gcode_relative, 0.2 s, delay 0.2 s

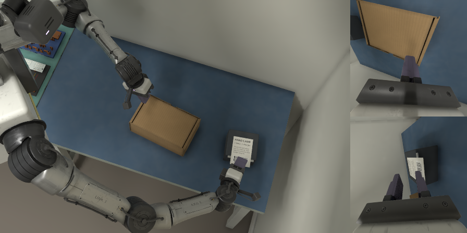R 672 -412 121, 75 54 -37, -23 -31 -92, 32. L 457 -34 164, 21 -32 -92, -57 73 -38, 0. Base. Camera 185 -723 1780, 20 33 -92, 90 -43 4

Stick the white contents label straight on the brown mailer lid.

T1 G91 G1 X-0.2 Y0.2 Z-0.4
